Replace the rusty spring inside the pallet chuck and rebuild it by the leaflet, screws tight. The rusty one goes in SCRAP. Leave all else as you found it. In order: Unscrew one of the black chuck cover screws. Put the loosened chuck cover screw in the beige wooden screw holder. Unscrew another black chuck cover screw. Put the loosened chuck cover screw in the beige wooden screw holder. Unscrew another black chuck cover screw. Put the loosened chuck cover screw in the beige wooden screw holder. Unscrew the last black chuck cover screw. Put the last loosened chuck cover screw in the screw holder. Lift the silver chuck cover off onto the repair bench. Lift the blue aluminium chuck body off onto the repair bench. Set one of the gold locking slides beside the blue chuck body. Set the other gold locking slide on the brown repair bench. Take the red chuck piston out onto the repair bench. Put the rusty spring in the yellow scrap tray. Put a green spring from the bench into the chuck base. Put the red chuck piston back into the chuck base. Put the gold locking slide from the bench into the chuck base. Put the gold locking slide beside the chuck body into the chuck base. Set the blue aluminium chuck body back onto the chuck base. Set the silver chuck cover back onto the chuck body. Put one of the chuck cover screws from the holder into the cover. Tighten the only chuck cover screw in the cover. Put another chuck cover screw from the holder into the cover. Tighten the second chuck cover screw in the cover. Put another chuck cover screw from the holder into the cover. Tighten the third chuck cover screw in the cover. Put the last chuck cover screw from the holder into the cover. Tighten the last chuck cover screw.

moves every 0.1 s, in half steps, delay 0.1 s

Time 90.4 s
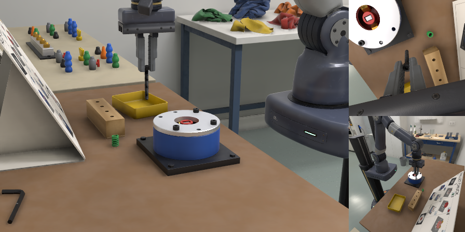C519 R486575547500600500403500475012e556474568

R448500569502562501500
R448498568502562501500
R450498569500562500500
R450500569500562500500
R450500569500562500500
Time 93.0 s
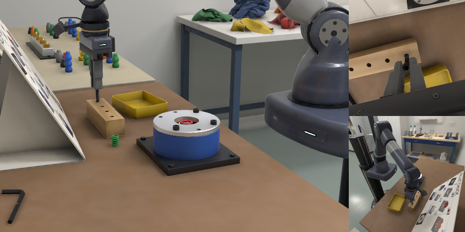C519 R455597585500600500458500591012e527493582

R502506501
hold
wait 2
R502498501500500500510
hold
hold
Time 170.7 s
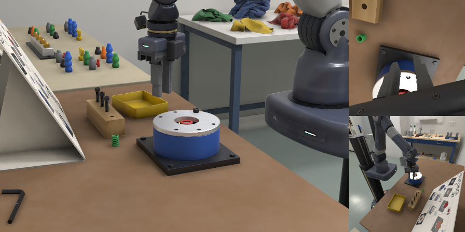C519 R496590552500600501560499580025e556474568

R580506467498564499500
R570512472499560497500
R540510484499536497500
R512502496
hold
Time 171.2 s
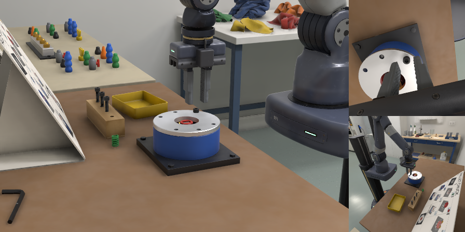C519 R515592543501600501592499539025e566470567

R500500500500500500500
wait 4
R499500502
hold
hold
R499498502
hold
hold
R500508500500500500495
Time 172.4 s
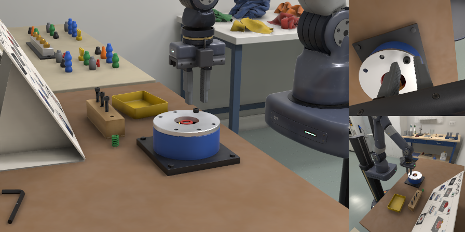C519 R514592543501600501592499539025e566470567

R500518500
R500524500498500499500
R502524501
R501514503
R501504503
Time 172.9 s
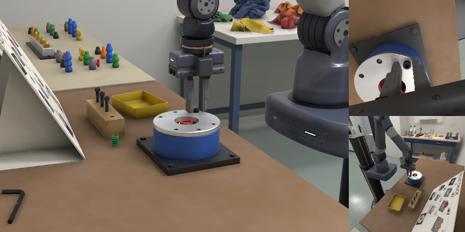C519 R514597543501600500592499539020e562472565

hold
R502500501500500500480
hold
hold
R501500503500500500500
hold
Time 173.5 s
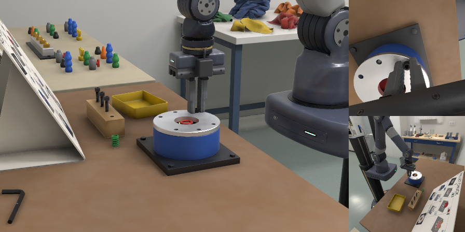C519 R514597543501600500592499539012e562472565

hold
R501500503500454500500
R502500501500408500500
R502500501500394500500
R501500503500394500500
R501500503499392502500
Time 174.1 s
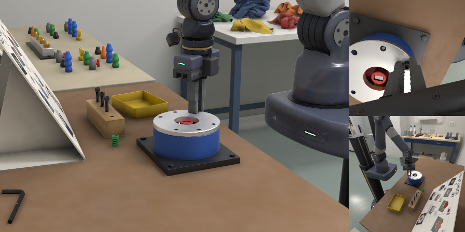C519 R514597543501600500550500587012e562472565

R501500503499392502500
R501500503502392501500
R501500503502394501500
R501500503500392500500
R501500503500392500500
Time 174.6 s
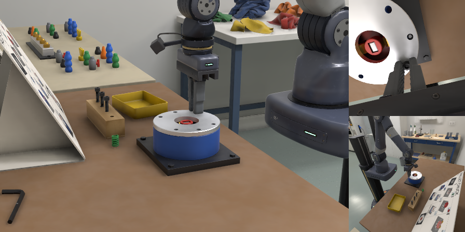C519 R514597543501600500461500592012e562472565

R501500503502392501500
R501500503501394503500
R501500503499394502500
R501500503500392500500
R501500503502394501500
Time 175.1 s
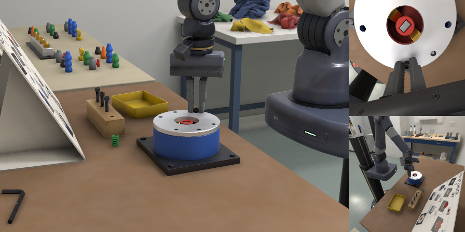C519 R514597543501600499400501503012e562472565

R501500503502394501500
R501500503502392501500
R499500502500392500500
R499500502500394500500
R499500502499392502500
